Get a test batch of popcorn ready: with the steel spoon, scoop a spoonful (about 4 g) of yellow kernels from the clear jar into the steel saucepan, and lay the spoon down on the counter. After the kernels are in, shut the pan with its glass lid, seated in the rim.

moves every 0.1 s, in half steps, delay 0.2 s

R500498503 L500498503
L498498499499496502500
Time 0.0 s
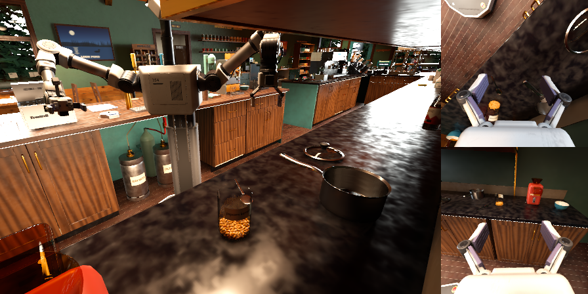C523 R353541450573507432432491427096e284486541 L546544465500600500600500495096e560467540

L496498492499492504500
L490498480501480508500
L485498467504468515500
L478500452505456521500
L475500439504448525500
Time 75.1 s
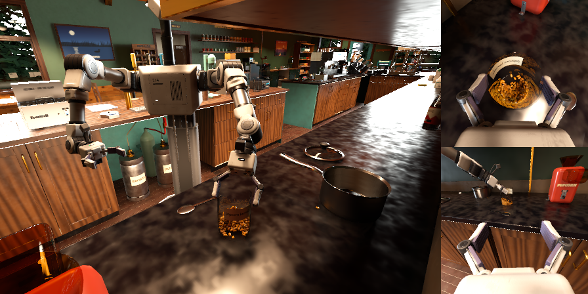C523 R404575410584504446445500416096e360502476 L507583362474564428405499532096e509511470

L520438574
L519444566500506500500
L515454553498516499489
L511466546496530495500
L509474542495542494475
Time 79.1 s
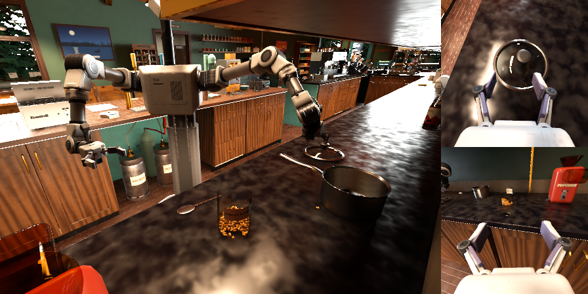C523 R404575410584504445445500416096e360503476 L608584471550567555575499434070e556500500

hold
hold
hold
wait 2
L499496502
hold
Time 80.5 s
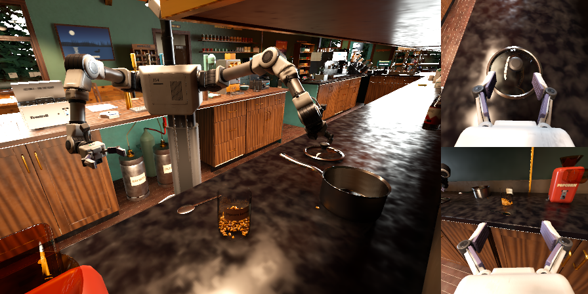C523 R404575410584504445445500416096e360503476 L613584472555564554570499429070e558501501

L524528525500500500500
L521524525
L519522524
L516518522
L511514518
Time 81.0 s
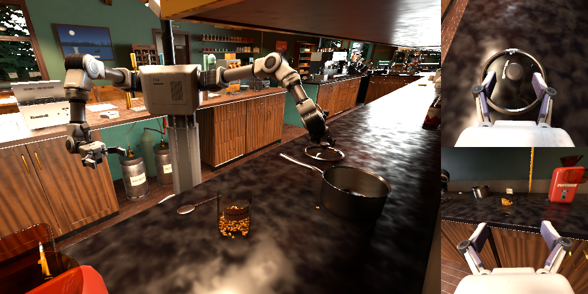C523 R404575410584504445445500416096e360503476 L620591477555564554570500429070e561506503

L504506511
hold
hold
L498496503500500500460
L498496503500500500460
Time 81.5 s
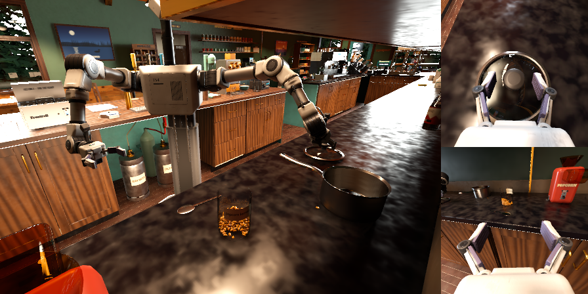C523 R404575410584504445445500416096e360503476 L622595480555564554570500429070e562509504

L498496503500500500460
L498496503500500500471
hold
hold
hold
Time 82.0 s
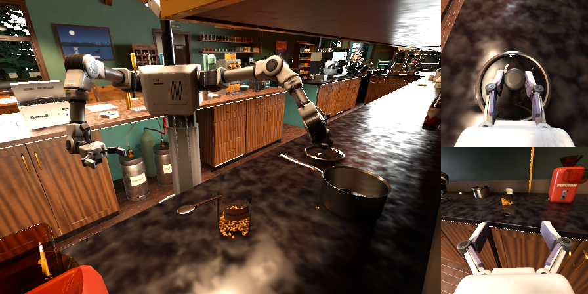C523 R404575410584504445445500416096e360503476 L622595480555564554570500429039e562509504

hold
L496486505
L498472503
L497450498500502500500
L492434487500506500500
L484428458501516498500
L478434429501526498500
L474442407501532498500
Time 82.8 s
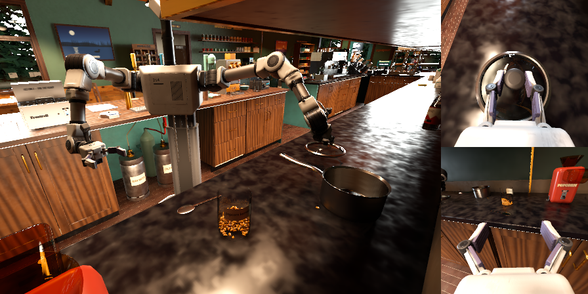C523 R404575410584504446445500416096e360503476 L622587479556565552568500427039e564504508

L472444397498536499500
L472446397498538499500
L472444397498538499500
L472444397500538500500
L470446396500540500500
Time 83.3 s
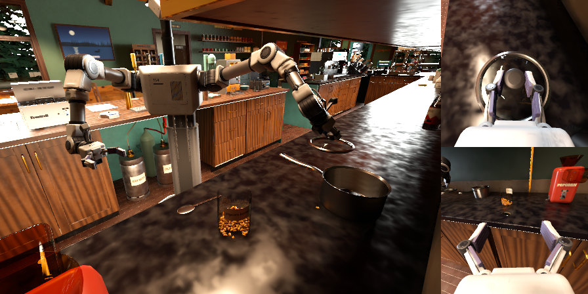C523 R404576410584504445445500416096e360503476 L617573456568564536547500412039e554496500

L472456400498540499500
L473470408497542500500
L477482413497544500500
L479490420500544500500
L480496423498544499500
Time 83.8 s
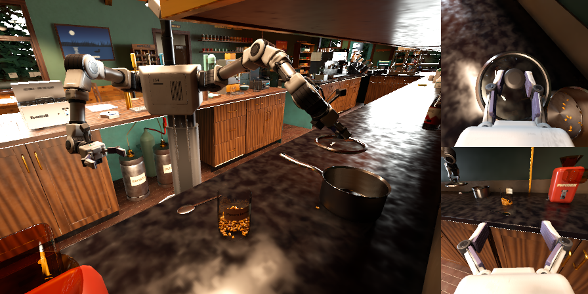C523 R404575410584504445445500416096e360503476 L610563431576564512516500401039e544493492

L478496422498544499500
L477496423498544499500
L477496423500544500500
L477496423500542500500
L477496423497542500500
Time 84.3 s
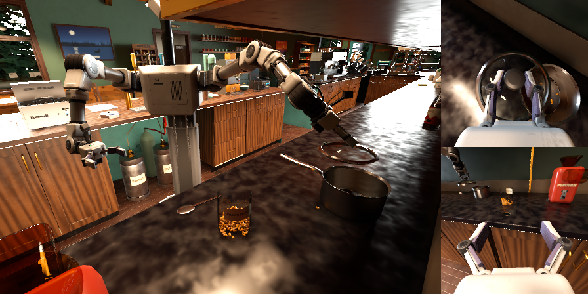C523 R404575410584504445445500416096e360502476 L605562410575564484479500402039e539494487

L477494426497542500500
L478496432498540499500
L482508447498532499500
L486522465498522499500
L493530485497512500500
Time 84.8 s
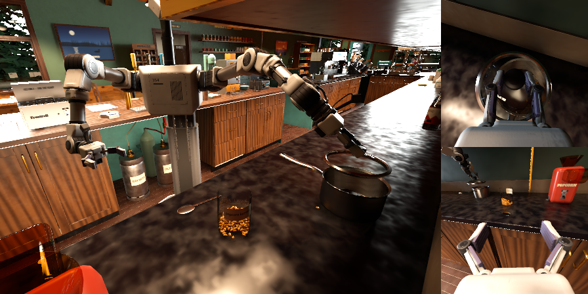C523 R404575410584504445445500416096e360502476 L600562391565565460447501415039e535501483

L497530498
L498526506
L496520509
L496512509
L496508509
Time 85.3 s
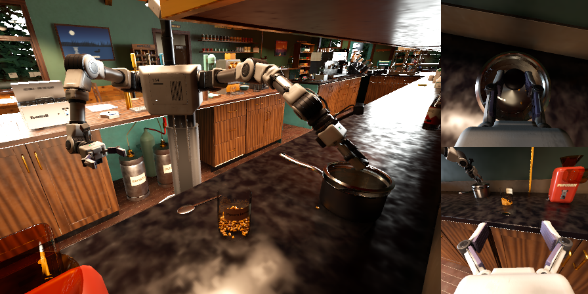C523 R404575410584504445445500416096e360502476 L599570385560564453438500421039e535510480

L497506508
L497504508
L495504506
hold
L496502505
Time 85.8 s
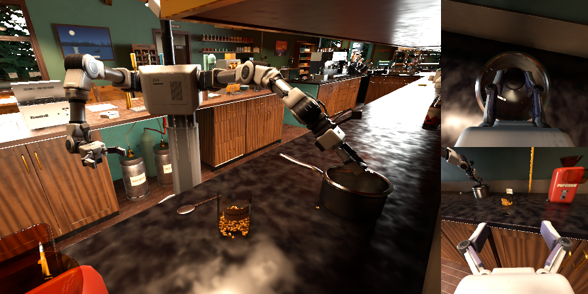C523 R404575411584504445445500416096e360502476 L599572385560564452438499421039e535512480

hold
hold
L497504508
L494506508
hold
hold
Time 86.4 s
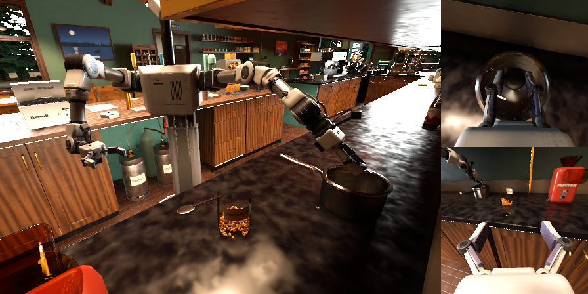C523 R404575410584504445445500416096e360503476 L599573386560564453439499421039e534512480

hold
L495504506500500500531
hold
hold
hold
L497496508
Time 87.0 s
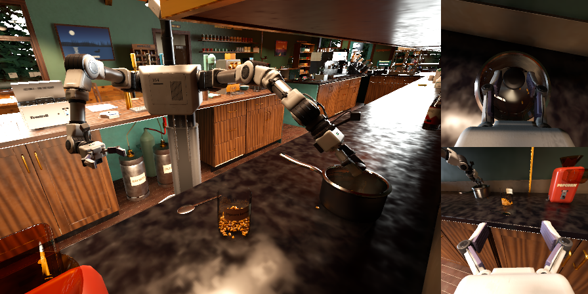C523 R404575410584504445445500416096e360503476 L599574386560564453438500421059e534512480

hold
R498498503 L493492510
L488486513
L476472522
L463456533
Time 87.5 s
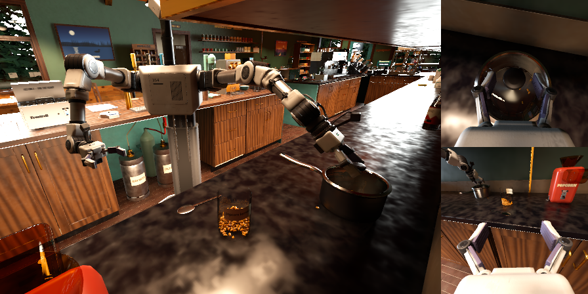C523 R404575410584504445445500416096e360502476 L599574386560564453439500421070e535511480

L449440542
L442432549
L440430551
L446434547
L456448537
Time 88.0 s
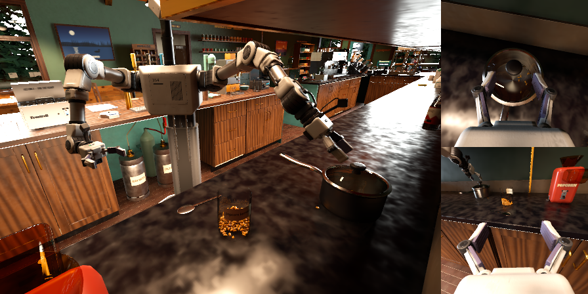C523 R404575410584504446446500416096e360503476 L590563392560563452438499421070e536492487

L468464526
L483480517
L493490510
hold
hold
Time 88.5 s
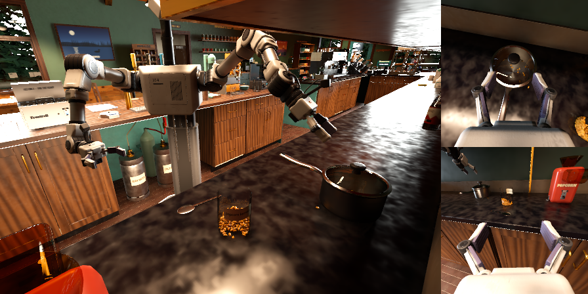C523 R404575410584504446445500416096e360503476 L581552400560564452438499421070e536478494

hold
hold
hold
hold
hold
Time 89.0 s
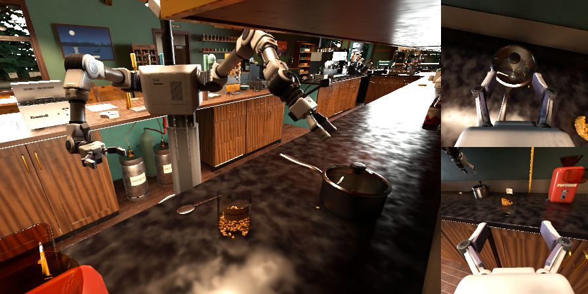C523 R404575410584504445445500416096e360503476 L581552400560564453438500421070e536478495

hold
hold
hold
hold
hold
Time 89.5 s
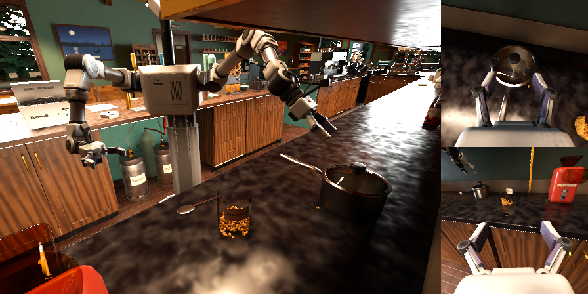C523 R404575410584504445445500416096e360503476 L581552400560564453439500421070e536478495

done
